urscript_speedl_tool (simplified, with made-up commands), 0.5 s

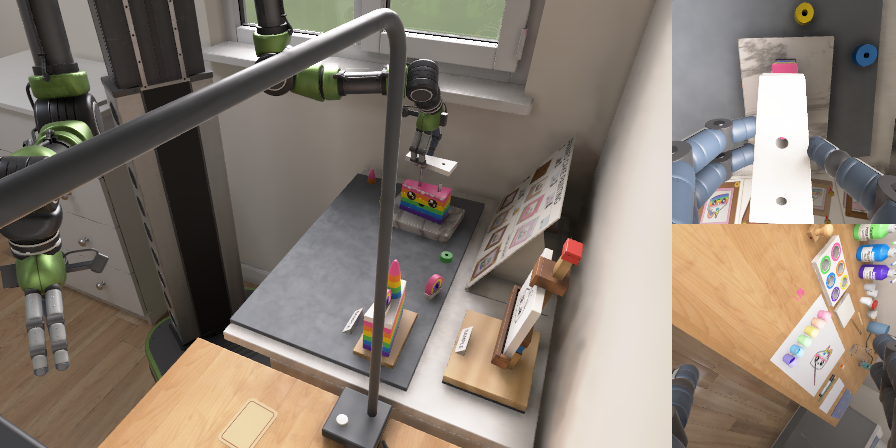R -383 539 435, 20 76 -62, 42 -64 -64, 126, tips 0 -75 146, 12 74 147, -12 74 147. L 237 625 1152, -2 100 -2, 60 3 80, 33, tips 0 24 143, 12 -26 146, -12 -27 146. Base. Camera 835, 0 59 81, 100 0 0

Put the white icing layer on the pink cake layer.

right: speedl(in_tool([0.000, 0.000, 0.000, 0.00, 0.00, 0.00]), a=5)
right: rq_move(0)
right: set_thumb([0.000, 0.000, 0.000])
right: set_index([0.000, 0.000, 0.000])
right: set_middle([0.000, 0.000, 0.000])
left: speedl(in_tool([0.005, 0.002, 0.033, 0.03, -0.03, -0.04]), a=5)
left: rq_move(218)
left: set_thumb([0.000, 0.000, 0.000])
left: set_index([0.000, 0.000, 0.000])
left: set_middle([0.000, 0.000, 0.000])
set_base([0.000, 0.000, 0.000])
